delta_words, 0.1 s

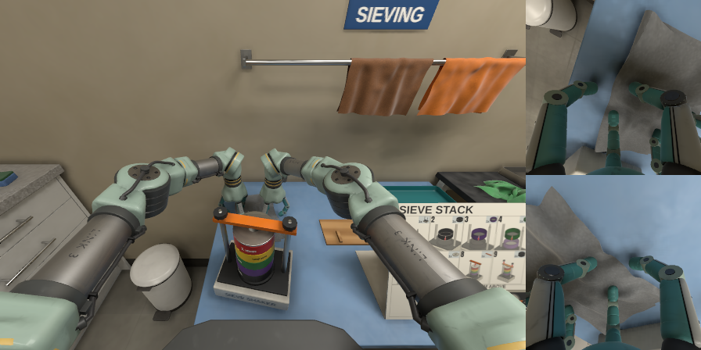R 36 570 522, 0 100 0, 47 0 -88, 53, tips 0 -35 146, 29 17 146, -30 16 146. L -105 568 527, 0 100 0, 53 0 85, 52, tips 0 34 147, 29 -17 146, -30 -17 147. Base. Head 0 36. Camera 1385, 0 59 81, 100 0 0

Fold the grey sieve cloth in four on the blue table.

R right 2 down 3 tipaway 0 close 3t500501500i497498499m502500500 L left 1 down 3 open 6t500503500i503498500m498499500 B500500500 E500499
